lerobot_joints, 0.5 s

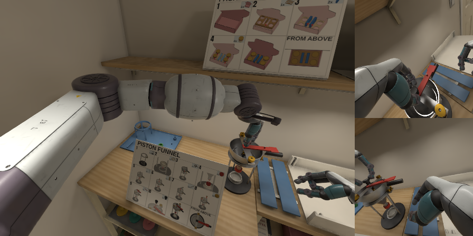R joints 58 100 -80 119 17 1 125, 518 -445 175, 27 71 -65, 93 -36 0, 10, tips 21 37 153, 23 80 154, 8 54 93. L joints 105 11 -94 96 64 -61 55, 645 -258 289, -1 -2 -100, -78 63 -1, 29, tips 22 -33 153, 30 -83 155, 6 -82 155. Torso joints 552. Base. Camera 140 10 695, 85 9 -52, 10 -99 0
{"right_j1.pos": 57.7, "right_j2.pos": 99.8, "right_j3.pos": -80.2, "right_j4.pos": 119.3, "right_j5.pos": 16.8, "right_j6.pos": 1.0, "right_j7.pos": 124.8, "right_grip.pos": 8, "right_thumb_x.pos": 21.0, "right_thumb_y.pos": 36.7, "right_thumb_z.pos": 153.2, "right_index_x.pos": 23.2, "right_index_y.pos": 79.7, "right_index_z.pos": 154.5, "right_middle_x.pos": 8.1, "right_middle_y.pos": 54.4, "right_middle_z.pos": 92.8, "left_j1.pos": 104.6, "left_j2.pos": 11.4, "left_j3.pos": -93.9, "left_j4.pos": 96.4, "left_j5.pos": 64.4, "left_j6.pos": -61.2, "left_j7.pos": 54.9, "left_grip.pos": 24, "left_thumb_x.pos": 21.7, "left_thumb_y.pos": -32.9, "left_thumb_z.pos": 153.3, "left_index_x.pos": 30.2, "left_index_y.pos": -82.8, "left_index_z.pos": 154.6, "left_middle_x.pos": 5.5, "left_middle_y.pos": -81.8, "left_middle_z.pos": 154.7, "t1.pos": 552.2, "forward.pos": 0.0, "left.pos": 0.0, "turn_left.pos": 0.0}

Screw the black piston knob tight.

{"right_j1.pos": 57.4, "right_j2.pos": 99.6, "right_j3.pos": -80.1, "right_j4.pos": 119.2, "right_j5.pos": 16.8, "right_j6.pos": 0.9, "right_j7.pos": 124.8, "right_grip.pos": 8, "right_thumb_x.pos": 21.0, "right_thumb_y.pos": 36.4, "right_thumb_z.pos": 153.2, "right_index_x.pos": 23.0, "right_index_y.pos": 79.5, "right_index_z.pos": 154.4, "right_middle_x.pos": 8.0, "right_middle_y.pos": 54.5, "right_middle_z.pos": 93.0, "left_j1.pos": 106.2, "left_j2.pos": 1.4, "left_j3.pos": -95.5, "left_j4.pos": 92.2, "left_j5.pos": 58.7, "left_j6.pos": -90.4, "left_j7.pos": 100.0, "left_grip.pos": 24, "left_thumb_x.pos": 21.9, "left_thumb_y.pos": -33.0, "left_thumb_z.pos": 152.6, "left_index_x.pos": 30.2, "left_index_y.pos": -82.5, "left_index_z.pos": 154.6, "left_middle_x.pos": 5.5, "left_middle_y.pos": -82.1, "left_middle_z.pos": 154.9, "t1.pos": 552.9, "forward.pos": 0.1, "left.pos": 0.0, "turn_left.pos": 0.0}
